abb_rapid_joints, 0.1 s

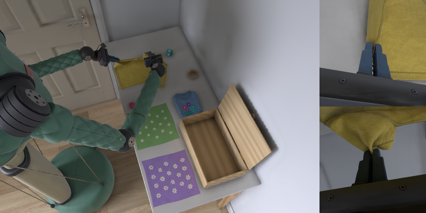R joints 26 10 -39 75 -95 40 -67, 831 136 871, 33 89 -31, -94 35 0, 3. L joints -12 23 -10 114 22 -41 -10, 643 246 842, 77 -28 -57, -40 -91 -10, 4. Torso joints 891. Base. Camera 181 -830 2155, 31 41 -86, 79 -61 -1
T_ROB_R: MoveAbsJ [26.2,10.2,-39.2,74.9,-94.9,39.6,-67.5], vmax, fine, tool0;
T_ROB_R: g_MoveTo 3.4;
T_ROB_L: MoveAbsJ [-12.4,22.8,-10.2,114.2,22.0,-41.3,-9.9], vmax, fine, tool0;
T_ROB_L: g_MoveTo 3.7;
Set_torso [890.6];
Set_base [0.0,0.0,0.0];

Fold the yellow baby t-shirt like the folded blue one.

T_ROB_R: MoveAbsJ [25.5,9.7,-38.0,74.2,-92.2,39.7,-71.0], vmax, fine, tool0;
T_ROB_R: g_MoveTo 0.0;
T_ROB_L: MoveAbsJ [-11.8,25.6,-13.2,114.1,19.4,-39.9,-14.2], vmax, fine, tool0;
T_ROB_L: g_MoveTo 5.8;
Set_base [0.0,-0.2,0.0];
